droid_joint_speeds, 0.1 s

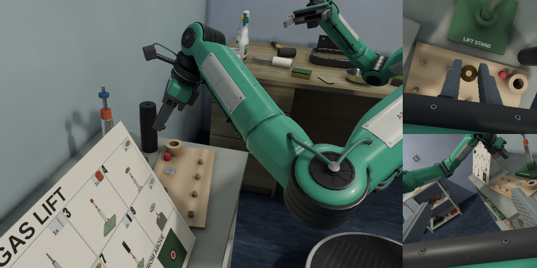R joints 42 28 -24 109 -63 70 -26, 519 -52 348, -17 98 -7, 94 14 -31, 110. L joints 34 66 -20 106 -130 96 57, 584 545 187, 35 29 -89, 62 -78 -1, 23. Torso joints 607. Camera 99 1016 549, 53 -69 -50, -78 -63 4

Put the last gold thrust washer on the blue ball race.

[0.00, 0.00, 0.00, 0.00, 0.00, 0.00, 0.00, 0.00, 0.67, -0.18, -0.13, -0.60, 0.13, -0.01, -1.03, 0.84, 0.000]
